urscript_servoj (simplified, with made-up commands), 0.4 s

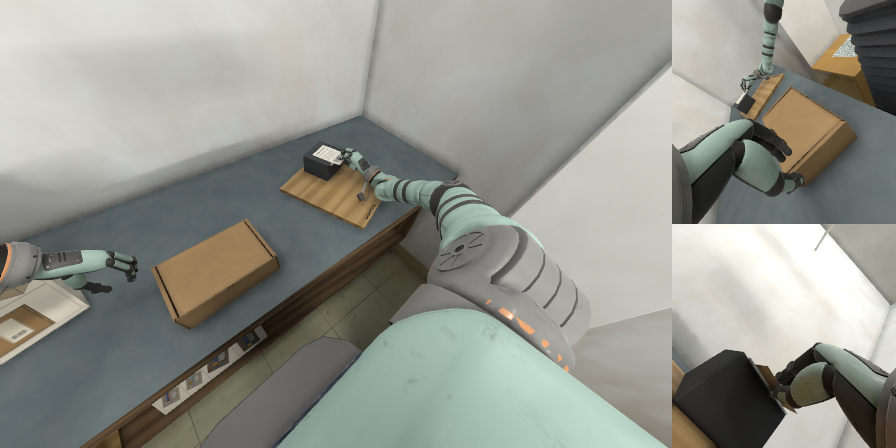R joints 31 62 -54 46 46 63 -2, 583 -551 98, 92 1 -40, 40 13 91, 0, tips 13 34 104, 20 43 106, 4 43 103. L joints 52 40 -30 90 116 -101 -16, 498 126 151, 0 0 -100, 0 100 0, 25, tips 13 -20 105, 17 -58 105, 4 -58 105. Torso joints 270. Base. Camera 101 -54 591, 43 -45 -79, -66 -75 6
right: servoj([0.5380, 1.0801, -0.9439, 0.8056, 0.8072, 1.0931, -0.0368])
right: rq_move(255)
right: set_thumb([0.013, 0.034, 0.104])
right: set_index([0.020, 0.043, 0.106])
right: set_middle([0.004, 0.043, 0.103])
left: servoj([0.9040, 0.6904, -0.5294, 1.5628, 2.0330, -1.7653, -0.2707])
left: rq_move(175)
left: set_thumb([0.013, -0.020, 0.105])
left: set_index([0.017, -0.058, 0.105])
left: set_middle([0.004, -0.058, 0.105])
set_torso([0.270])
set_base([0.000, 0.000, 0.0000])

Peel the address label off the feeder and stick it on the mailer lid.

right: servoj([0.5353, 1.0869, -0.9428, 0.8163, 0.8095, 1.0848, -0.0377])
right: set_thumb([0.015, 0.055, 0.095])
right: set_index([0.016, 0.029, 0.099])
right: set_middle([0.004, 0.040, 0.102])
left: servoj([0.9050, 0.6903, -0.5297, 1.5626, 2.0332, -1.7656, -0.2700])
left: set_thumb([0.013, -0.020, 0.104])
left: set_middle([0.004, -0.059, 0.105])
set_base([0.000, 0.000, 0.0003])
